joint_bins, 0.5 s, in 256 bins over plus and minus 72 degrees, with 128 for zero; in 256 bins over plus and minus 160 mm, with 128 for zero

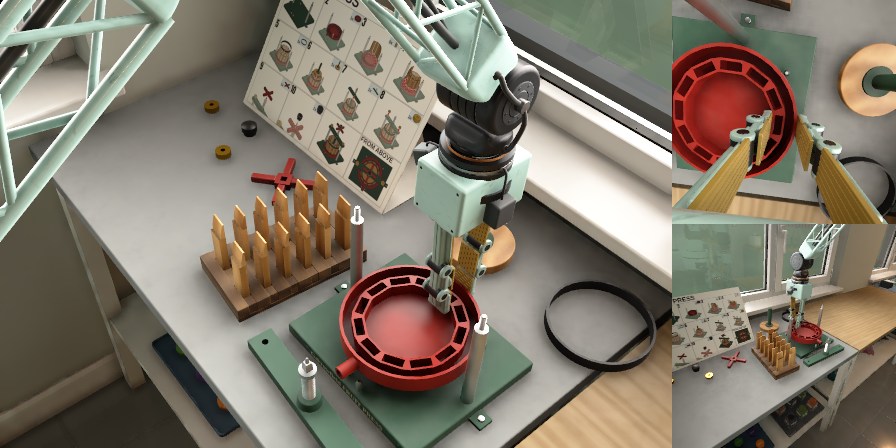R joints -2 51 91 0 39 -87, 881 33 82, -2 0 -100, 100 -2 -2, 36. Torso joints 158. Base. Camera 319 -409 906, 44 55 -71, 78 -63 -1

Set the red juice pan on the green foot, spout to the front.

128 132 126 128 128 127 30 128 128 128 128
